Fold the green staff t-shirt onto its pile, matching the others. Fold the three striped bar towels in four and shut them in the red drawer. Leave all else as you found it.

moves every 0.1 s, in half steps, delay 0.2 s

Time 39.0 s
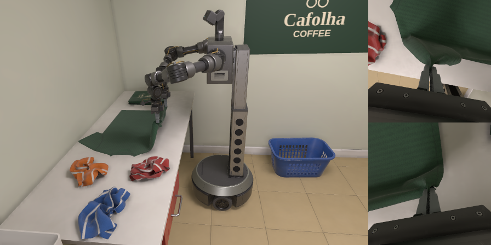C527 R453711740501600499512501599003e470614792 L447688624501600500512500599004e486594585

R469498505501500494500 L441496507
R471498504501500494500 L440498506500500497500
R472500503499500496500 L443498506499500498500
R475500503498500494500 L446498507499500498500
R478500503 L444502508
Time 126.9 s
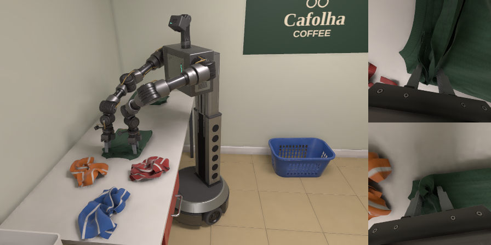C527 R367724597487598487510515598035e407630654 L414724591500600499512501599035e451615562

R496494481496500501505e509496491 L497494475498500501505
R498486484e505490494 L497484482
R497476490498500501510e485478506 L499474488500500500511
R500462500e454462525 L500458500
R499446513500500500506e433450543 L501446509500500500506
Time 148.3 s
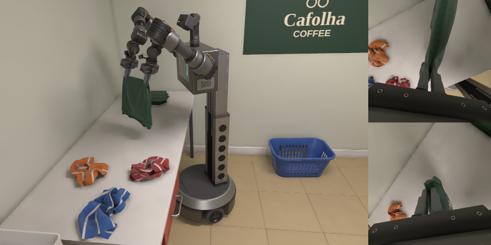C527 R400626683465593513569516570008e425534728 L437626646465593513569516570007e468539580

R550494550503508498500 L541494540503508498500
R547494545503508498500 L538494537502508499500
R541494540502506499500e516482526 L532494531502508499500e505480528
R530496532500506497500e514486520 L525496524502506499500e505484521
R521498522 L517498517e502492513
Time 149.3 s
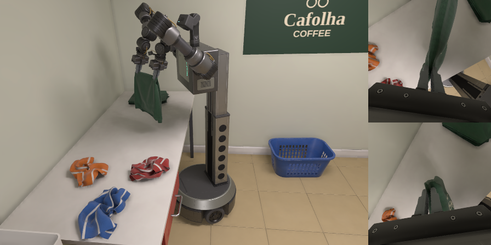C527 R413625697468593516574514565008e429528738 L448625657467593517574514565007e469534589

R501498502
hold
hold
hold
hold
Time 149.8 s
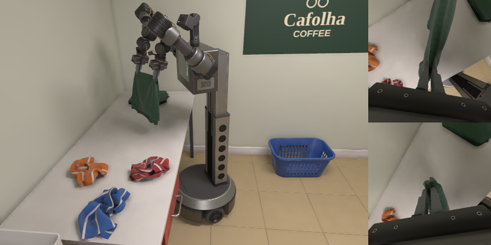C527 R413625697468593516574514565008e429528738 L448625657468593517575514565007e469534588

hold
hold
hold
B495500495
B483500482
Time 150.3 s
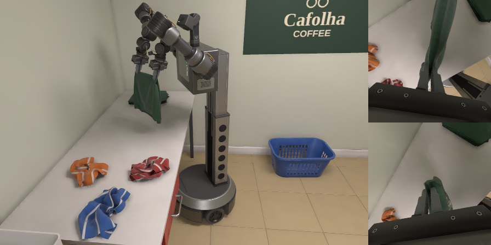C527 R413625697468593516574514565008e429528738 L448625657467593517575514565007e469534588

R504498502501502502500 L504498502 B467501462
B454503442
B446504433
R514494512 B444504433
R505498504 L505498504 B449504440
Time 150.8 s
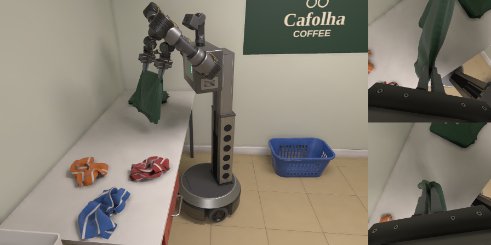C527 R432625715470593521582514555008e454528754 L461625671470593522582514555007e475534601

B460503451
R489504488 B475502469
R489504491 L489502491 B491502487
R487504495 L488502494 B499502492
B501502485
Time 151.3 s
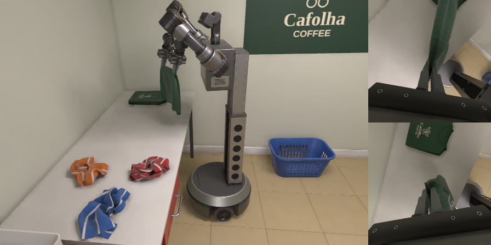C527 R456624734473593525589515543008e482528769 L479624686473593525589515543007e480534614

B500502471
R508498504 B500502459
L509498506 B500502450
B500502441
R497500502 B500502434
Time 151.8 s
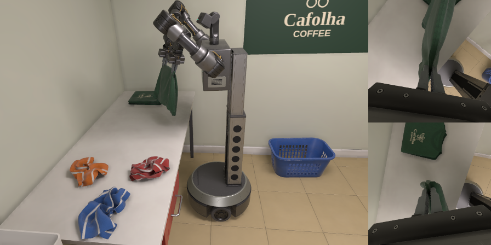C527 R460625745476593528594514532007e491528777 L478624695476593528594514532007e472534624

L496500501 B500502427
B500502422
R506498501 B500502419
R507498503 B500502417
B500502417
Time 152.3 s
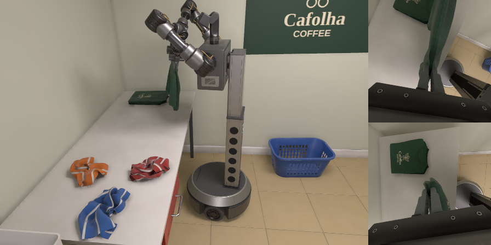C527 R478625770485593533599514506007e516528793 L481625717485593534599514507007e458534650

B500502419
B501502421
B501502426
B501502432
B501502439
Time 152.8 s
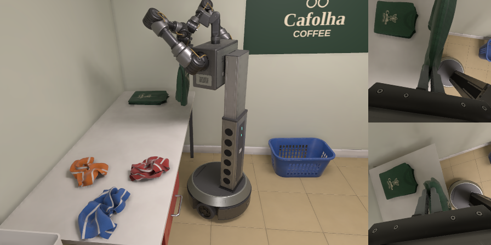C527 R505625791495593536597514478007e548528802 L493625739495593536597514478007e451534681

R500498497 B501502448
B501502457
B501502467
R496500498 L498500497 B501502479
L498500497 B501502490
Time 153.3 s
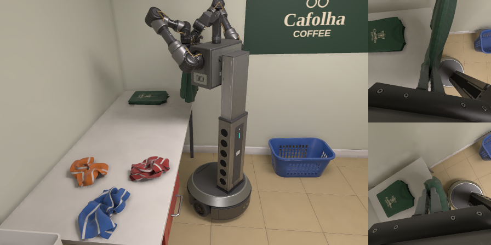C527 R524625799501593536591514461007e568528802 L503625751501593537591514461006e451534701

B506502498
B519502500
L494500499 B535502496
R489504505499500498500 B548501486
B557500483
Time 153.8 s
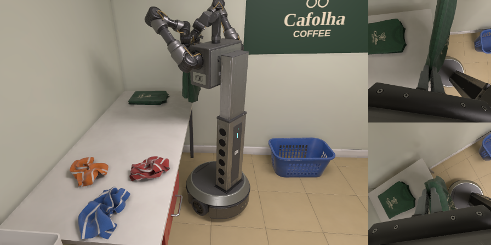C527 R518624802500593537592515463007e561528807 L498624753500593538592515463006e445534705

B559499483
B556498484
B547498487
R506494491 B534498490
B518498492
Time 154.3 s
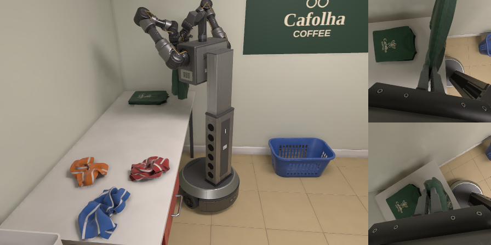C527 R497625826502593536591513461007e543528827 L476625778502593536591514461006e426534726

B510498499
B515498519
B528499541
R488502501 B540500555
R476506507 L477506506 B547501563
